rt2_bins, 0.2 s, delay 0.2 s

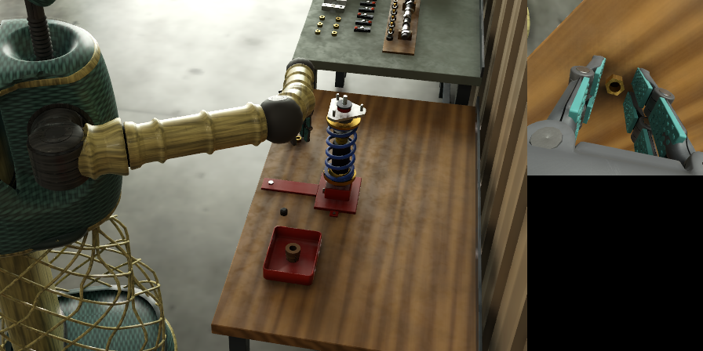R 734 281 23, 0 -1 -100, 97 24 0, 34. Base. Camera 279 -1698 1490, 13 77 -63, 98 -17 0

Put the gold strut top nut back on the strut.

0 128 128 128 128 128 128 255 128 128 128
